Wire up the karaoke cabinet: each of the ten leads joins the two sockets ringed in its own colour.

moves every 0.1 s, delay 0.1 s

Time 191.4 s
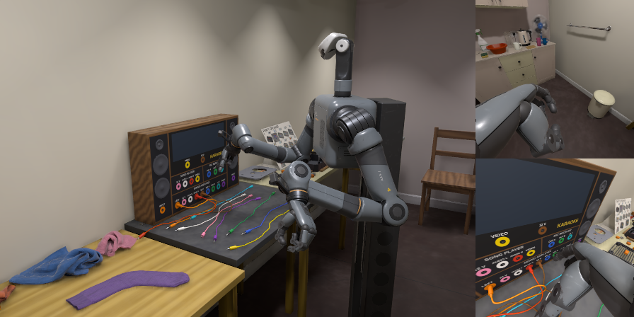C515 R477624683456589487493511599065t517490623i528598625m506544575r487540567e573615702 L533626483451584476439487578010t517473608i526435609m506456575r487460567e621620534

R490522482500487500500t500511499i499490492
R488526478500485500500t500510494i499490486
R487528476500483500500t500512487i499490486
R487530476499482500500t500512486i499490492e500498504
R487530476499483501500t500510489i499490497e498497504
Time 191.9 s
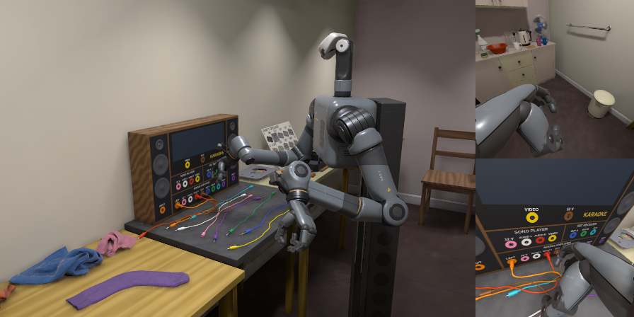C515 R471638672462589476467511594033t517511615i527577610m506544575r487540567e575615702 L533626483451584476439487578010t517473608i526435609m506456575r487460567e621620534

R486530477499483501500t500510495i499495500
R486531479500482500500t500509498i500495500
R486533482500482500500t500504500
R486534485499483500500
R486534491499485501500t500501500
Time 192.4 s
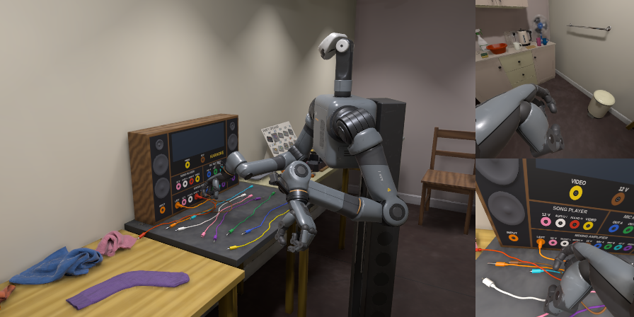C515 R464656660473589465438512578017t517523608i526568609m506544575r487540567e572614702 L533626483451584476439486578010t517473608i526435609m506456575r487460567e621620534

R487532497500487501500t500502500e492496501
R491526501500492500500t500500499i500498499
R494518504t500504499i499494498m500500498r500500498
R496510502t500501500i500499500m500500499r500500499
R498505501i500502501m500500501
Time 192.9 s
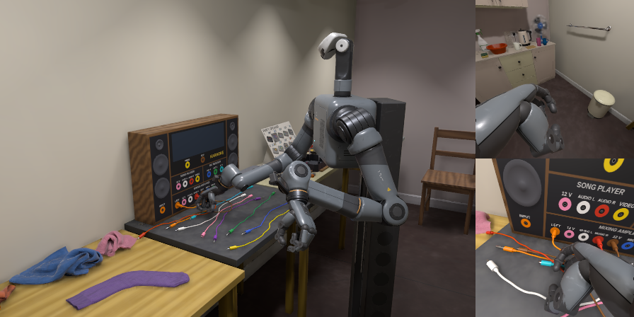C515 R459670659479589460427512567012t517525607i526564608m506544574r487540566e569614701 L533626484451584476439487578010t517473608i526435609m506456575r487460567e621620534

R499503501m500500501r500500501
hold
hold
R500500500
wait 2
R494501500t500501500i500499500
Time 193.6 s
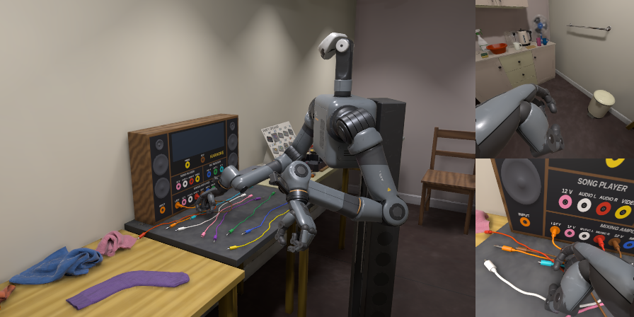C515 R459671659478589461427512567014t517525608i526567609m506544575r487540567e568614700 L533626483451584476439487578010t517473608i526435609m506456575r487460567e621620534

R489502500t501506498i500494497m500500498r500500498
R486502500t500502499i500498499m500500501r500501500
R484502500t501506498i500494498m500500499r500500498
R484503501t499499501i500501502m500500501r500500501
R485504500t500501500i500498500m500500499r500499500
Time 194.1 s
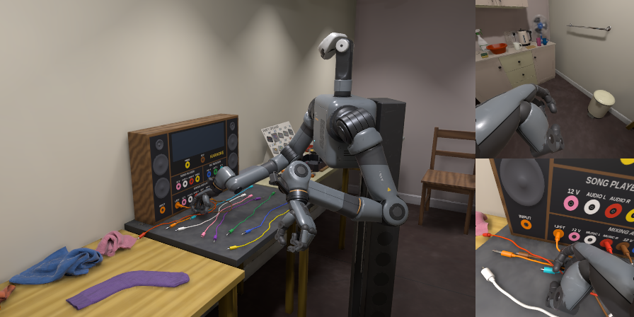C515 R452672659478589460427512567006t518530606i525562607m506544574r487540566e564613697 L533626483451584476439487578010t517473608i526435609m506456575r487460567e621620534

R488507500t499498501i500503501m500500501r500500501
R491508500i500503501
R500507499
R509505497i500503501
R512501497500501500500i500502501
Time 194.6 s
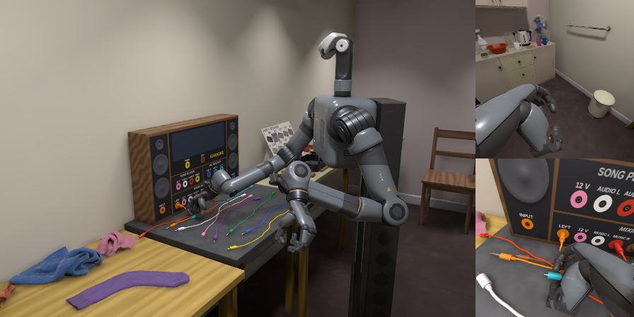C515 R448676658478589460427512567009t517529607i526565609m506544575r487540566e559613694 L533626483451584476439487578010t517473608i526435609m506456575r487460567e621620534

R512498499e508501507
R510495504
R508494506
R506495505i500499499
R504497504
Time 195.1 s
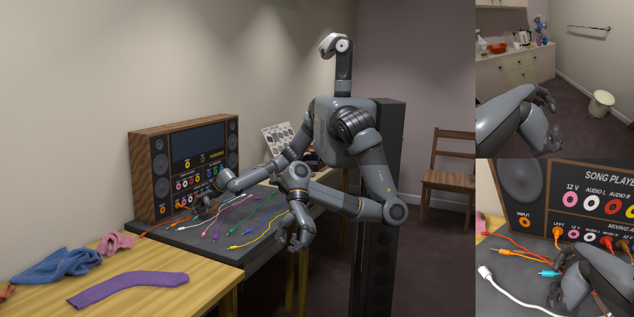C515 R454674659478589461428512568010t517529607i526566610m506544575r487540567e564614697 L533626483451584476439487578010t517473608i526435609m506456575r487460567e621620534

R502499503i500499499
R501499501i500499500
hold
hold
hold
R497501498500499500500
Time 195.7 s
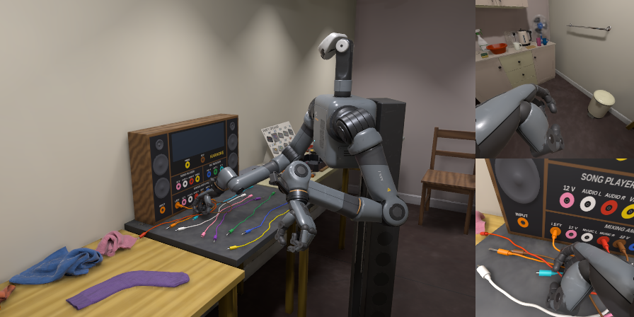C515 R454673660478589461427512568010t517528607i526565609m506544575r487540567e565614699 L533626483451584476439487578010t517473608i526435609m506456575r487460567e621620534

R493501495500498500500
R490501492500498500500
R490502492500497500500
R491503493500497500500
R492504495500498500500
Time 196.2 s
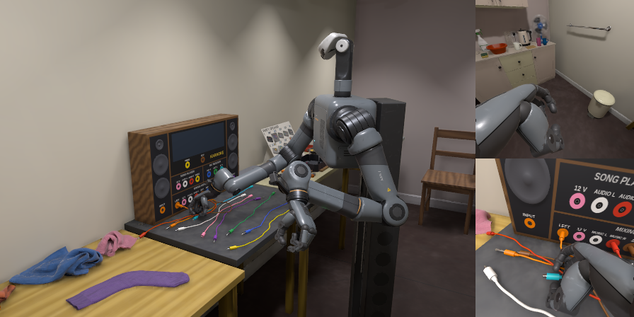C515 R451674657479589460425512565010t517528607i526565609m506544575r487540567e562613696 L533626483451584476439487578010t517473608i526435609m506456575r487460567e621620534

R496507498500498500500
R500508502500497501500
R503506506500497500500
R504504509500497500500
R503504507
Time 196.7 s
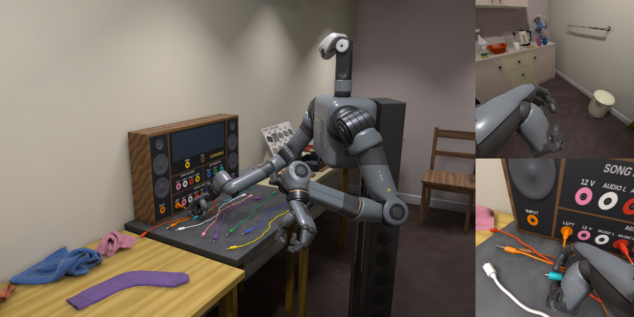C515 R449677658481589459422511561010t517528607i526565609m506544575r487540566e560613695 L533626483451584476439486578010t517473608i526435609m506456575r487460567e621620534

R502505504
R501505502500500499500
hold
R501504502499500499500
hold
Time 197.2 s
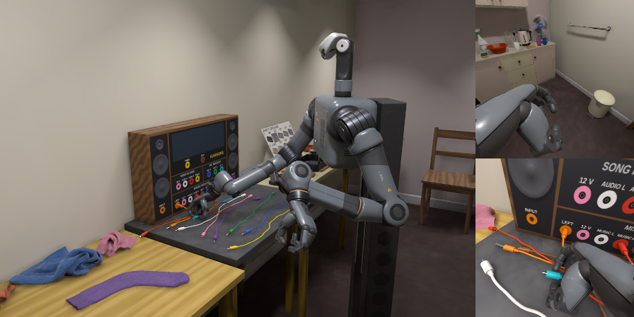C515 R450678659481589459420511560010t517528607i526564609m506544575r487540566e561613696 L534626483451584476439486578010t517473608i526435609m506456575r487460567e621620534

Ri500501500
Rr500500501
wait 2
R501503502t500502500i500498500
Rt500504500i499496500
hold
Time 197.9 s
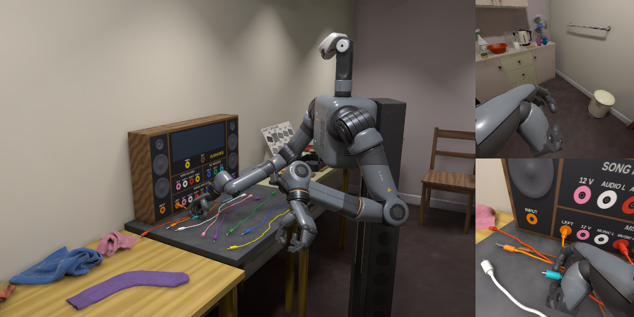C515 R450678659482589459420511559008t517529607i525564608m506544575r487540567e561613697 L534626483451584476439486578010t517473608i526435609m506456575r487460567e621620534

Ri499496500
Ri499495500
Rt500501500
Rt500502500i500501500
Rt500500499i500498499
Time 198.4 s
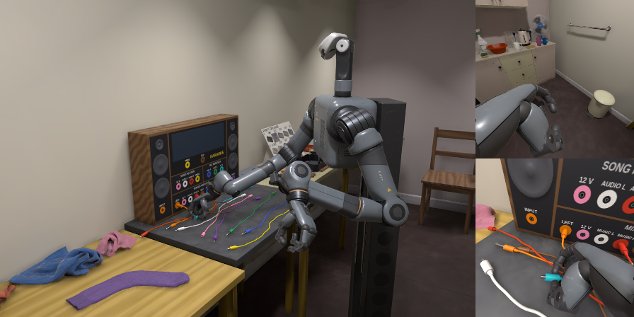C515 R450678659482589459420511559002t517532607i525558609m506544575r487540567e561613697 L534626483451584476439486578010t517473608i526435609m506456575r487460567e621620534

Rt501503499i500496498m500500498r500501498
Rt501505498i500493497m500500497r500500497
Rm500500497r500500497
Rt501506498i500494498m500500497r500500497
Rm500500497r500500497
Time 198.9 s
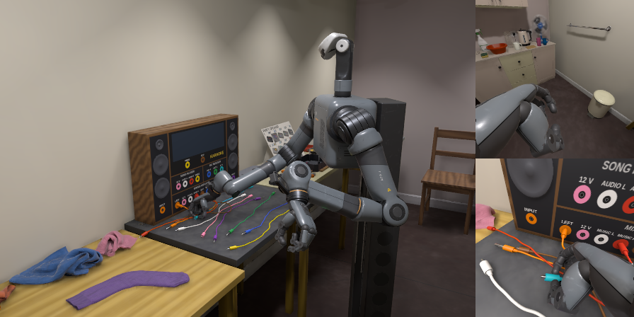C515 R450678659482589459420511559001t517533607i525556608m506544572r487540564e561613697 L533626483451584476439486578010t517473608i526435609m506456575r487460567e621620534

Rm500500497r500500497
R501502501m500500497r500500497
hold
R501501500t501508497i499493497m500500497r500501497
R503498498t501511495i499490494m500500497
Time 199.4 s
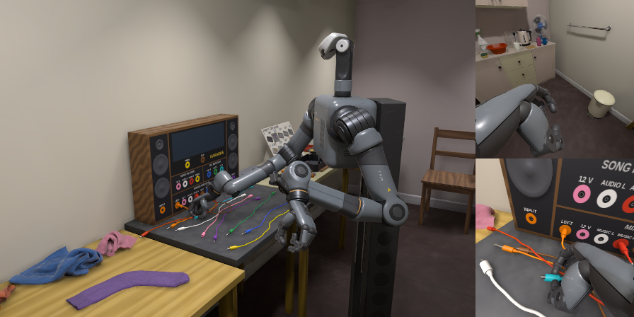C515 R450678659482589458420512560000t517533607i525556608m506544568r487540560e561613697 L533626483451584476439486578010t517473608i526435609m506456575r487460567e621620534

R507493495t502512495m500500497r500501498
R512485490500504500500i499489494m500501498r500501498e508501505
R518479485499509500500m500501498
R528477483498513499500t503510496i499490495r500501499
R535478484498516499500t503512495i499489494
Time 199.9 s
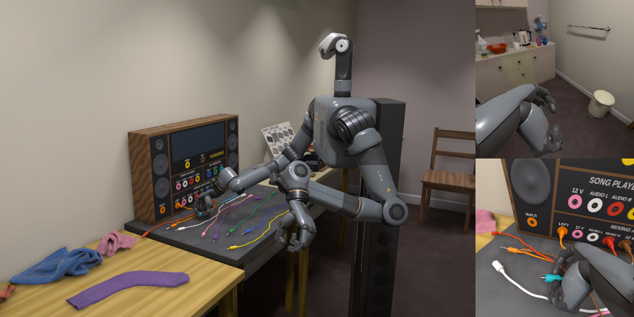C515 R457671654478589459427513567000t516534607i525556609m506545564r487542556e565614698 L533626484451584476439487578010t517473608i526435609m506456575r487460567e621620534

R539480487497517499500
R540482491496518498500e527510494
R541484497496518497500e527508495
R543485503496518497500e531507496
R542487509495517498500e533505497
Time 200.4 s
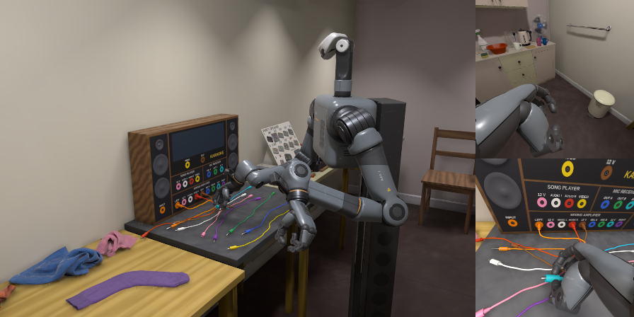C515 R479660650468587462453520586000t516534607i525556609m506545563r486543556e580620695 L533626483451584476439487578010t517473608i526435609m506456575r487460567e621620534

R540487513495517498500e535503497
R538488519495518498500e535501498
R536490524495518498500e536498499
R530493530495517499500e534496500
R524494536496517500500e530495501
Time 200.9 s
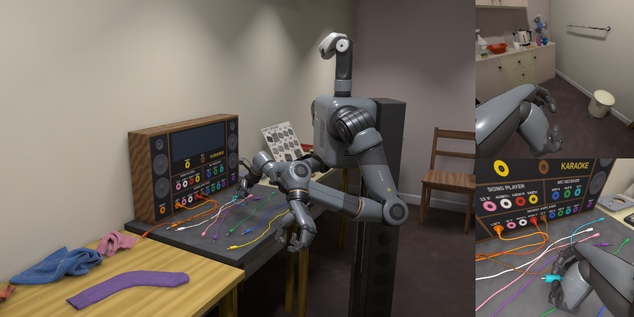C515 R499654661458584466484530594000t515534607i525556609m506545563r486543556e600621695 L533626483451584476439486578010t517473608i526435609m506456575r487460567e621620534

R518496540497518500500e524495500
R511497542497518500500e517496499
R505499543498518501500t503510495i499490494e510498498
R501501543500517501500t503509496i499491495e504500497
R498501544501518501500t503508497i499492496e499502497
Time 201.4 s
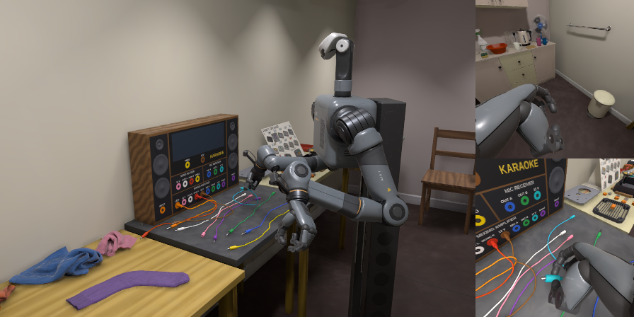C515 R506652684447582477515536592000t515534607i525556609m506545563r486543556e612618695 L533626483451584476439486578010t517473608i526435609m506456575r487460567e621620534

R497501544502518501500t503506497i500493496e494503497
R496502543502518501500t503505498i500494497e490504498
R494504543503518501500t502507497i499493496e486504499
R491506542503518501500e481505499
R488509540503518500500t502509496e475505499
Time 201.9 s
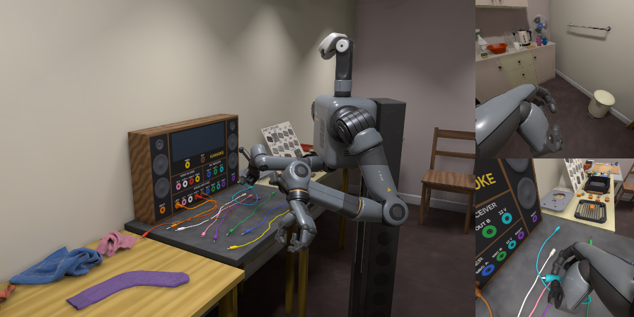C515 R503653709442581499545533583000t516533608i525556609m506545563r486543556e609620694 L533626483451584476439486578010t517473608i526435609m506456575r487460567e621620534

R483513537504518500500i499491495e469505499
R478517534504518500500t503511495i499490494e463507491
R474521528503519501500t503512494i499489493e455508481
R471524521502518501500e452506476
R472523516502514500500e454500484
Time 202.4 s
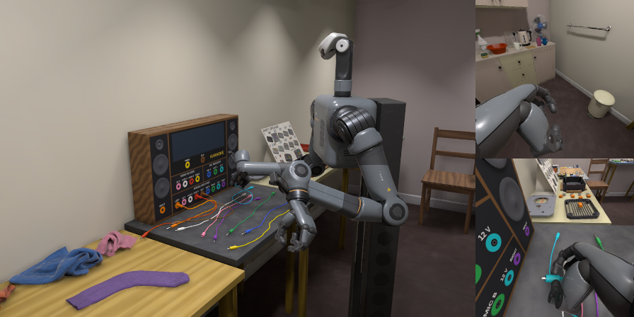C515 R491662729445580523571530564000t516534607i525555609m506545563r486543556e590623689 L533626484451584476439487578010t517473608i526435609m506456575r487460567e621620534

R475519514501510500500
R481512512501506501500
R487506509
R493502505
R496500502
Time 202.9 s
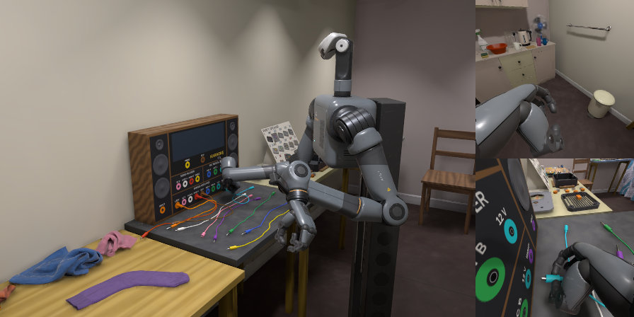C515 R480670736448580532579530554000t515534607i525555609m506545563r486543556e571622685 L533626484451584476439487578010t517473608i526435609m506456575r487460567e621620534

hold
R499500501
hold
R500500500
hold
hold
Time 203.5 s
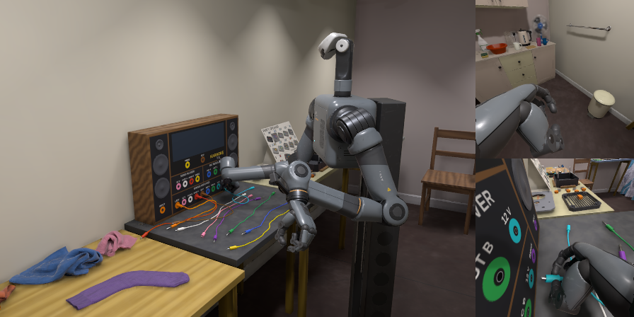C515 R480670736448579532579530554000t515534607i525555609m506545563r486543556e570621686 L533626484451584476439487578010t517473608i526435609m506456575r487460567e621620534

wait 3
R498500503500501501500
R495501506
R494502506500502501500t504510495i499491494
R494501505501502501500t503507497i499494496
R497501504t503506498i500495497
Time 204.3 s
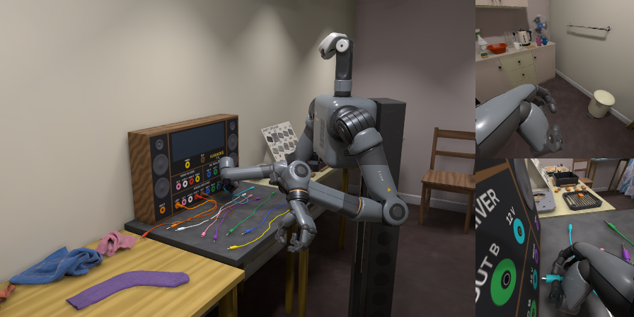C515 R478670738448579533579531553000t515534607i525555609m506545563r486543556e568620686 L533626483451584476439486578010t517473608i526435609m506456575r487460567e621620534

R499500502
hold
hold
hold
hold
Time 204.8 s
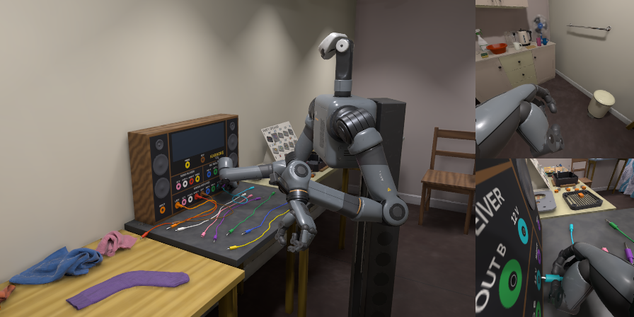C515 R477671739448578534580531552000t516534608i525556609m506545563r486543556e567620686 L533626483451584476439487578010t517473608i526435609m506456575r487460567e621620534

hold
R500500499500498499500
R500499499499496499500
R499499501499497499500
R498500502
R497500502
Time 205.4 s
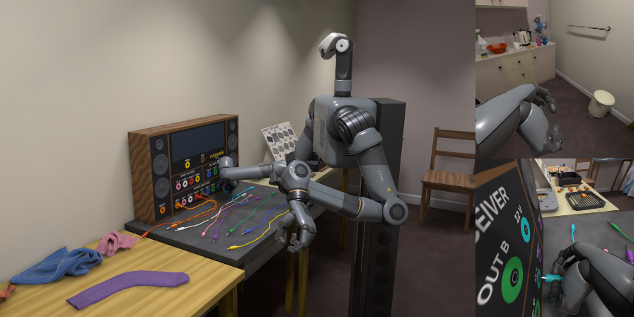C515 R477671739447579531578530555000t516534608i525556609m506545563r486543556e567620687 L533626483451584476439486578010t517473608i526435609m506456575r487460567e621620534

R497499502
R497497502501500501500
R498496501502500502500t502507497i499493497
R498495501502500503500t502508496i499492496
R497494501502500503500t503509496i499491495
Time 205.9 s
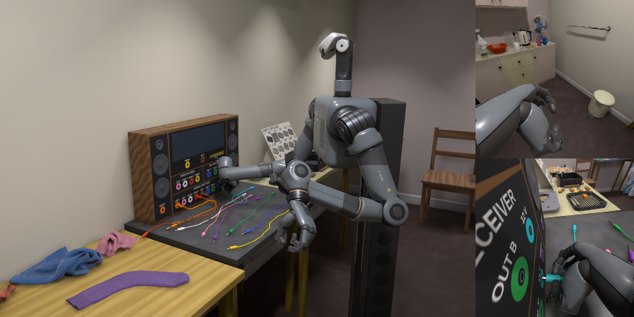C515 R476670739447579532578530555000t516534608i525556609m506545563r486543556e567620687 L533626483451584476439486578010t517473608i526435609m506456575r487460567e621620534

R497495501t503511495i499490494
R497497501501500501500t504512495i499489493
Ri499488493
R498498500500500501500
hold
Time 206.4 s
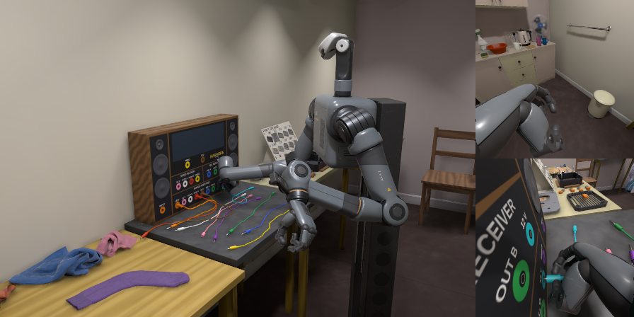C515 R475668740445576534577531556000t514535607i525556610m506545563r486543556e567620687 L533626483451584476439486578010t517473608i526435609m506456575r487460567e621620534

hold
R497497501501501501500t506518490i499482488m500500501
R496496501501503501500t506522487i498479484
R494496502501504501500t507522487
R493496502501504501500t507522487i498478483
R492496501501503501500m500500499
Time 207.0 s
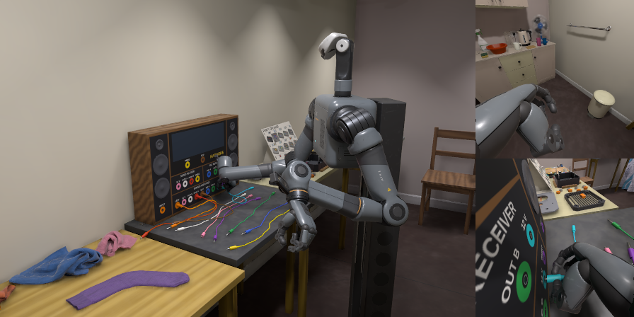C515 R475668740445576536578532553000t513536607i525556610m506545564r486543556e566619686 L533626484451584476439486578010t517473608i526435609m506456575r487460567e621620534

R491497502501503502500
R491497502501503502500
R491497501
R491498501500501501500
L499500500
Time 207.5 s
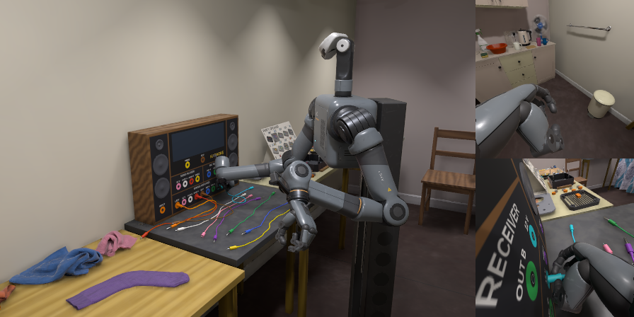C515 R473668740447575540581532548000t512537607i525557610m506545563r486543556e562618685 L534626483451584476439486578010t517473608i526435609m506456575r487460567e621620534

R491498501
hold
hold
R490498501501500501500
R488498501501501502500
R488498501501501502500
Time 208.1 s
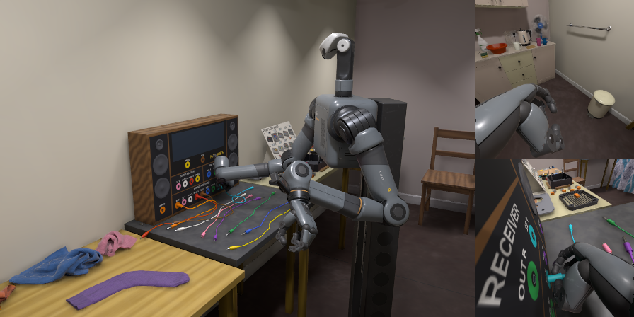C515 R473668740448575541582532547000t511538606i525557610m506545563r486543556e561618685 L534626483451584476439486578010t517473608i526435609m506456575r487460567e621620534

R488498501
hold
hold
R495499500t509517490i498478484m500500501r500500501
R500499499t507507496i499489492m500499505r500498504e504504493
R501500499t506495500i500503497m500499510r500497507e502503492
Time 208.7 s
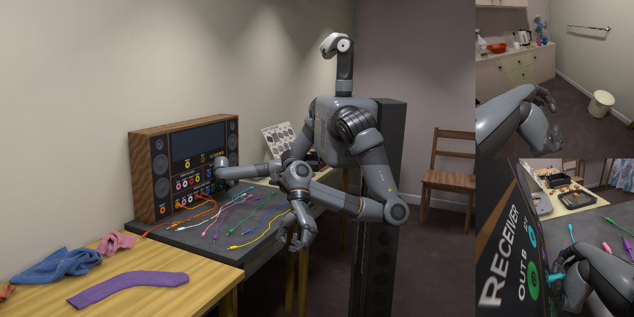C515 R473668740447574542583533546000t511538606i525557610m506545563r486543557e561618685 L534626483451584476439486578010t517473608i526435609m506456575r487460567e621620534

R501499499500500500500t505490502i501508499m500500508r500499506e500501497
R500497499t504489501i501508499m500501508r500500507
R501496500t502493501m500501506r500500506
R503493500t502495501i500501500m500500505r500500505 L499500502
R505489498t503497501m500500501r500500503
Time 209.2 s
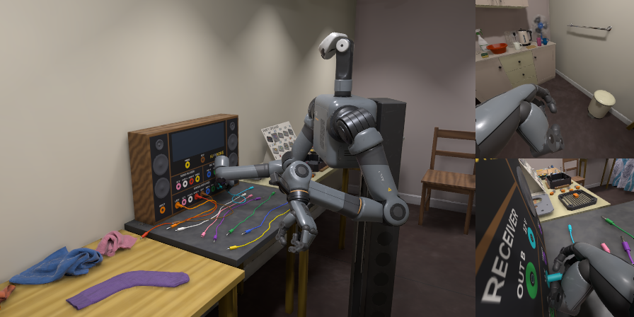C515 R473666740447574542582533547010t516529607i526565609m506544575r487540567e562619683 L534626483451584476438486578010t517473608i526435609m506456575r487460567e621620534

R510483492500498499500m500499499r500500501 L499500500
R515477486500494498500t500501500r500500498
R520473482500489496500m500500499e526511493
R522471479501486495500m500500499e530510494 L502499499
R523471478501484495500e531508499 L501499500
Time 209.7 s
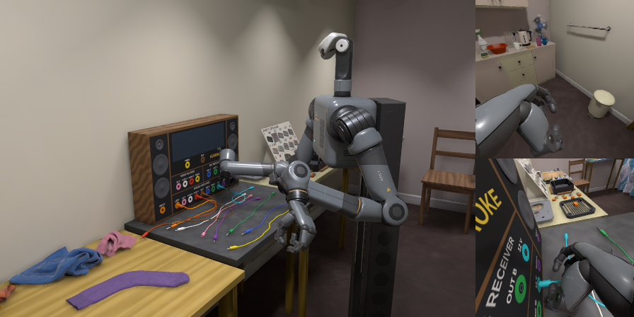C515 R479657736446575538580531552011t518527608i526565609m506544576r487540568e572623681 L533627484451584476439487578010t517473608i526435609m506456575r487460567e620620534

R522472479501484494500e530505502
R522472479502484494500e528504500
R523471478502484495500e527503496
R523471477502484495500
R522472478502484495500
